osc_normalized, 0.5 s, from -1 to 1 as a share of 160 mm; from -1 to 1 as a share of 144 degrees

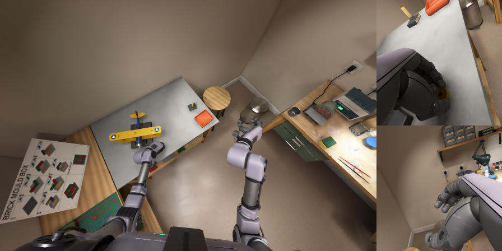R 485 -262 412, 83 7 -56, 22 -96 20, 46, tips 15 16 124, 23 77 126, 5 78 125, -14 78 122, -34 78 109. L 372 228 17, 0 0 -100, -87 50 0, 19, tips 15 -30 124, 22 -64 124, 5 -64 125, -12 -43 56, -28 -40 51. Base. Camera 216 5 984, 36 3 -93, 8 -100 0

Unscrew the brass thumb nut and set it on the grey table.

[0.000, 0.000, 0.000, 0.000, 0.000, 0.000, 0.03, 0.000, 0.000, 0.000, 0.000, 0.000, 0.000, 0.000, 0.000, 0.000, 0.000, 0.000, 0.000, 0.000, 0.000, 0.000, 0.000, 0.000, 0.004, 0.000, 0.000, -0.002, 0.51, -0.004, 0.066, 0.016, 0.000, -0.040, 0.012, 0.000, -0.038, 0.011, 0.000, 0.000, 0.000, 0.000, 0.000, 0.000, 0.000, 0.000, 0.000]
